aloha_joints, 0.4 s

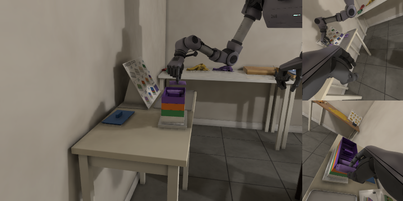R joints 14 12 101 36 -79 -30, 542 -255 183, 5 8 -100, 81 58 9, 5, tips 15 34 124, 22 62 125, 5 45 65, -12 42 58, -28 39 52. L joints -13 27 140 65 -98 -49, 292 210 221, 0 -4 -100, -8 100 -4, 21, tips 15 -29 124, 22 -65 125, 5 -65 125, -11 -40 66, -27 -37 60. Torso joints 718. Base. Camera 1247 827 455, -43 -86 -29, -89 45 0
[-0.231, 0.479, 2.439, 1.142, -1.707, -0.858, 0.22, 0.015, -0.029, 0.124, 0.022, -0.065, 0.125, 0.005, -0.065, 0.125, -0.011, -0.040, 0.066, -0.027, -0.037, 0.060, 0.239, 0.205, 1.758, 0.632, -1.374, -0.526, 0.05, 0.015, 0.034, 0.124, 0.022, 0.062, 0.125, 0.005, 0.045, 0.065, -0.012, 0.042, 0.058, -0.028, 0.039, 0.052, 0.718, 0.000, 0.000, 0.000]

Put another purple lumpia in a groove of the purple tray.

[-0.233, 0.481, 2.439, 1.145, -1.703, -0.858, 0.22, 0.015, -0.029, 0.124, 0.022, -0.065, 0.125, 0.005, -0.065, 0.125, -0.011, -0.040, 0.066, -0.027, -0.037, 0.060, 0.403, 0.010, 1.545, 0.458, -1.346, -0.580, 0.00, 0.016, 0.040, 0.122, 0.021, 0.056, 0.124, 0.005, 0.045, 0.065, -0.011, 0.041, 0.058, -0.027, 0.039, 0.053, 0.718, 0.000, 0.000, 0.000]
